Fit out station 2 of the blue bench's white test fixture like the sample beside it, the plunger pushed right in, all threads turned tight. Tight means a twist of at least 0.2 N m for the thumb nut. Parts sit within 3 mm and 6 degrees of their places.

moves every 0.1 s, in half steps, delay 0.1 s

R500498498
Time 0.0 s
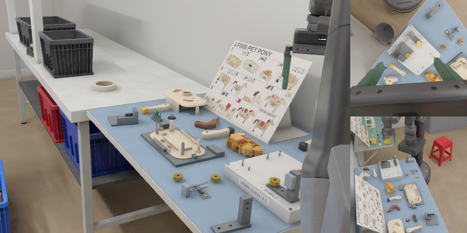C520 R575558462500600500403500525110e553484373

B500502499
B500507497
B501515494
R496500499 B502523491
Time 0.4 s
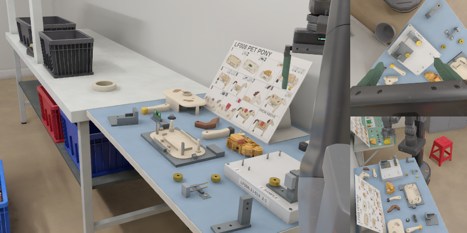C520 R575558462500600500403500526110e552484374

B502530488
B502537485
B503543482
B503549479
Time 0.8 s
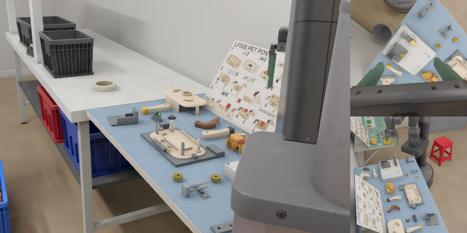C520 R565558466500600500405500530110e538484379

B504554477
B504559475
B505563474
B505567472
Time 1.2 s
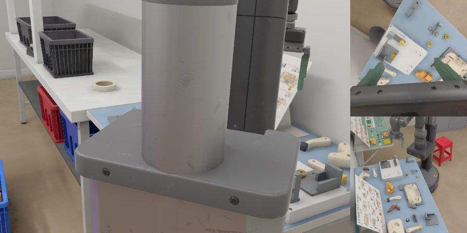C520 R551558473500600500407500537110e518484388

B505570471
B505572470
B506573470
B506573470
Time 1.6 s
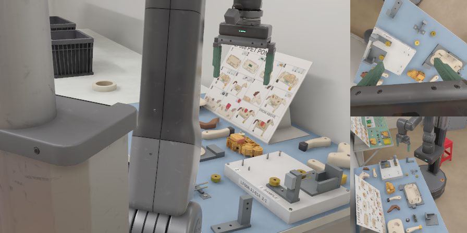C520 R536558481500600500410500544110e500484397

B506572470
B506571470
B505569471
B505567472
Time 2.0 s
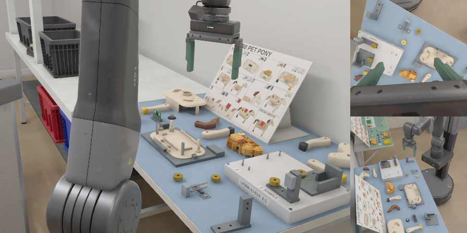C520 R521558492500600500415500552110e476484412

B505563474
B504559475
B504554477
B503549480
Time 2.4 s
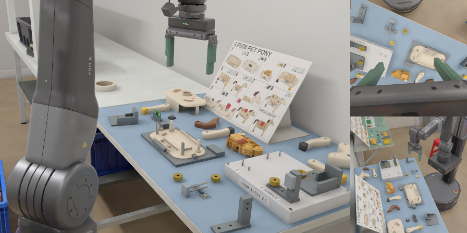C520 R508558503500600500419500559110e457484427

B503543483
B502536485
B502529487
B501522490
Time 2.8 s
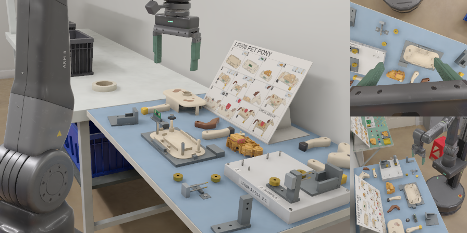C520 R499558510500600500422500563110e444484438

B501515494
hold
hold
hold
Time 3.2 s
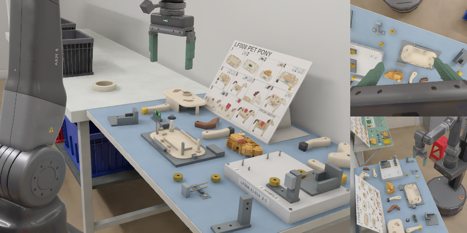C520 R497558513500600500423500564110e440484442

hold
hold
R493506511
R488516524
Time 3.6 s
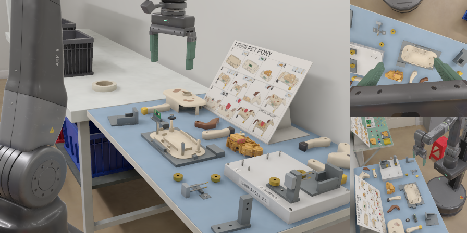C520 R497558513500600500423500564110e440484442

R479528544500504500500
R474538560500508500500
R469546573500512500500
R465550580500516500494
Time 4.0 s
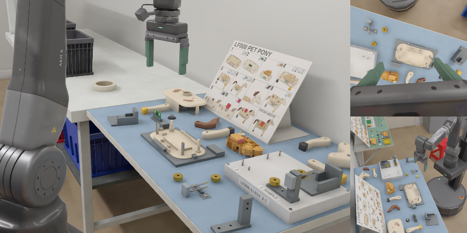C520 R493565523500600499425500567110e441486448

R462552584502520500500
R463554582502522500480
R464552582502522500500
R464552582502522500484
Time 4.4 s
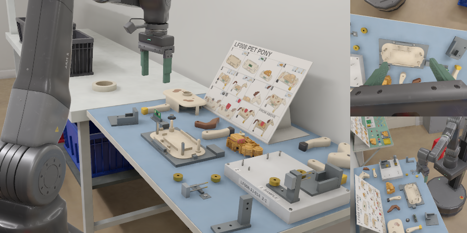C520 R485577541500600499436500577090e442490462

R463552582502522500500
R463552582500522500494
R464552584500522498500
R464552584502522499500
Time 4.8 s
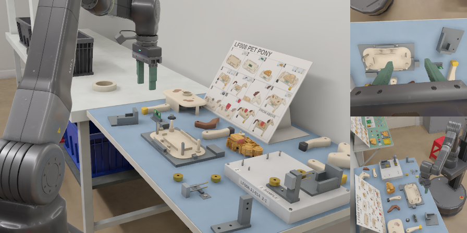C520 R476590562500600499452501588069e442501482

R463552582502522500500
R465554580502520500500
R465556578502518500500
R466558574502516500500
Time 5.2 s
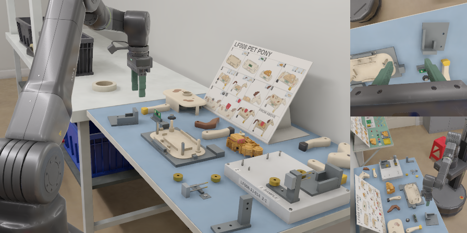C520 R470600578500600499464501593069e440510493

R473560562502510500500
R480558549502504500500
R487544528
R493530513
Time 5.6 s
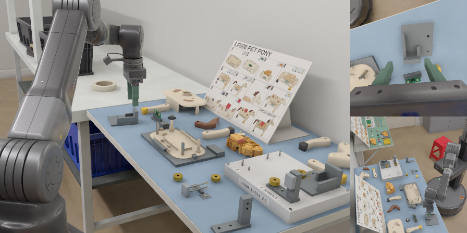C520 R464613591500600499470501595069e438523506

R500514502
hold
hold
hold
hold
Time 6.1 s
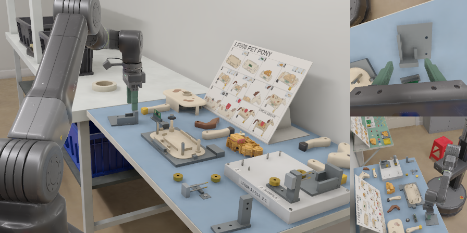C520 R464616592500600500470500595069e438526508

hold
R499496496
hold
R501496496
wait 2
R500512498
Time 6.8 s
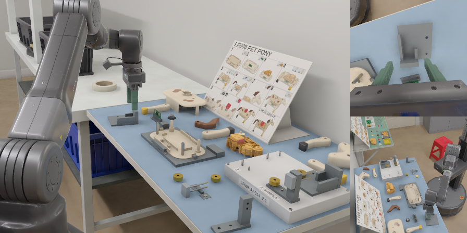C520 R464616591500600500470500595069e438526508

R500526498
R500540498
R500544498
R500540498
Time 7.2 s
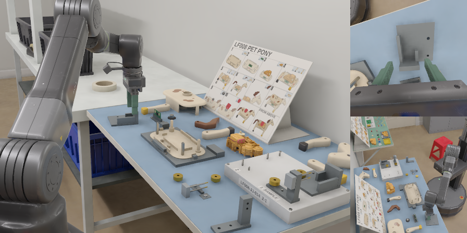C520 R464622591500600500470500595069e438529510

R500530498
R500514498
hold
hold
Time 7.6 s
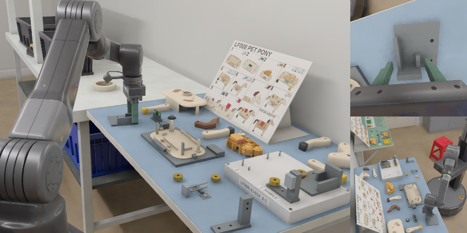C520 R464628591500600500470500595069e439530511

R501498496500502500467
hold
hold
hold
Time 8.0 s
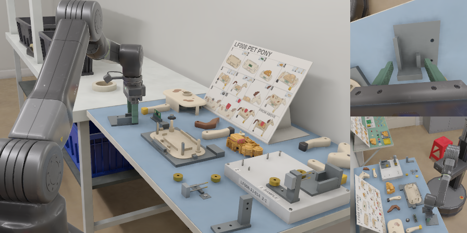C520 R464628591500600500471500596069e439530511

hold
R499498498
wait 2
R500490498
R500474498
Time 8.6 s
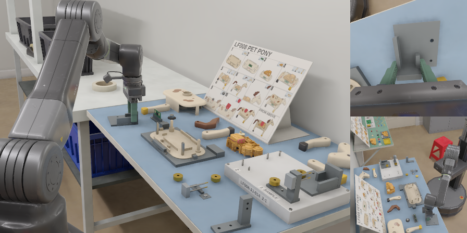C520 R464628591500600500471500596047e438530511

R500462498
R500462498
R500472498
R500484498
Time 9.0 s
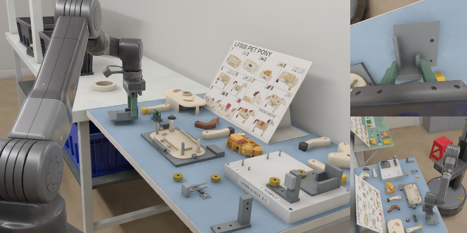C520 R464622591500600500471500596047e438528509

hold
hold
hold
R501482496
R506466493
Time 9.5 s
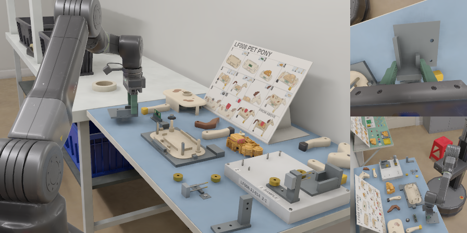C520 R464621591500600500471500596047e438527509

R518446486
R533438473
R553442457
R568454444500498500500
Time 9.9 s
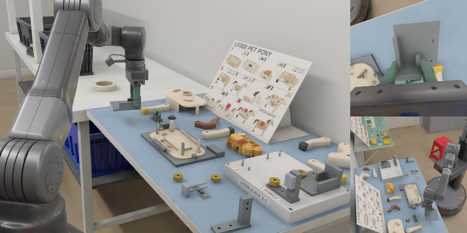C520 R469610588500600500471500596047e441520503

R578470438
R583480435500498500500
R583488433500496500500
R583490433500494500500
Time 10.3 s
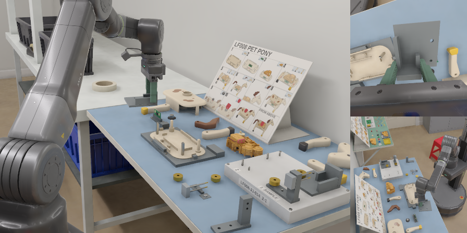C520 R486604575500600500469500595047e449513495

R583492435
R585492436500496500500
R585492436500494500500
R583492433
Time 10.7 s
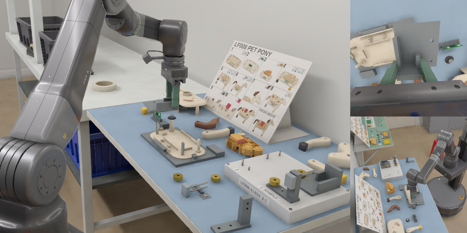C520 R502603563500600500466500594047e455510490

R583492433498496500500
R583490435498494500500
R583492435500494500500
R583492435500496498500
